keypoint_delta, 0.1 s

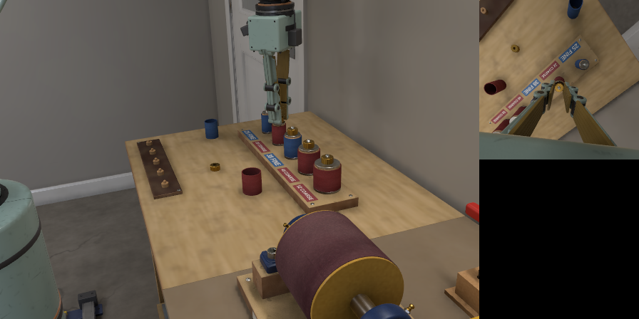R 72 393 1157, 0 100 0, 54 0 84, 24. Base. Camera 1300, -3 41 91, 100 6 0

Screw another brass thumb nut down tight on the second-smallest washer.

R500500500491500486510500515 B500500500
